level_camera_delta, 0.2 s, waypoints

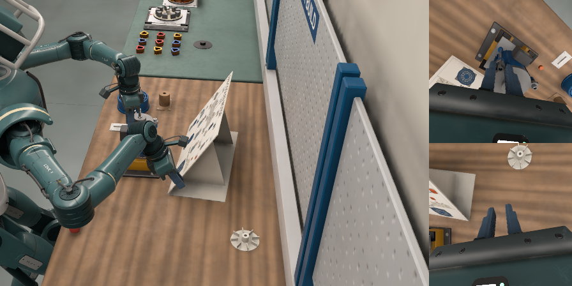R -44 1026 1260, 48 87 11, 22 0 -97, 20. L -223 1021 1550, 0 100 0, -33 0 94, 18. Base. Camera 1211, 3 57 82, 100 -6 0

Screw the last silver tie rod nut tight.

R499500500500500500500 L500500500500445500500 B500500500
